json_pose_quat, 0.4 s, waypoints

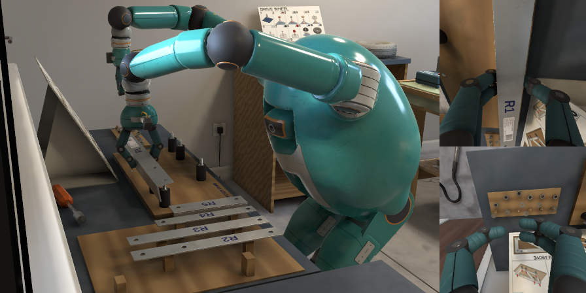R 469 -438 132, 0 0 -100, 2 100 0, 19, tips 0 -19 129, 12 17 130, -12 17 130. L 521 -17 53, -2 -2 -100, 100 -1 -2, 18, tips 0 21 145, 12 -14 145, -12 -14 144. Base. Camera 830 1262 504, -36 -88 -30, -93 37 1
{"right": {"position": [0.469, -0.438, 0.132], "rotation": [0.002, 0.009, 1.000, 0.001], "gripper": 0.019, "thumb": [0.000, -0.019, 0.129], "index": [0.012, 0.017, 0.130], "middle": [-0.012, 0.017, 0.130]}, "left": {"position": [0.521, -0.017, 0.053], "rotation": [0.001, -0.710, -0.704, 0.015], "gripper": 0.018, "thumb": [0.000, 0.021, 0.145], "index": [0.012, -0.014, 0.145], "middle": [-0.012, -0.014, 0.144]}, "base": [0.000, 0.000, 0.000]}

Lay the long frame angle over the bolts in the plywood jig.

{"right": {"gripper": 0.020, "thumb": [0.000, -0.020, 0.129], "index": [0.012, 0.018, 0.130], "middle": [-0.012, 0.018, 0.130]}, "left": {"position": [0.520, -0.006, 0.068], "rotation": [0.004, -0.723, -0.690, 0.015], "gripper": 0.040, "thumb": [0.000, 0.031, 0.145], "index": [0.012, -0.028, 0.146], "middle": [-0.012, -0.027, 0.146]}}
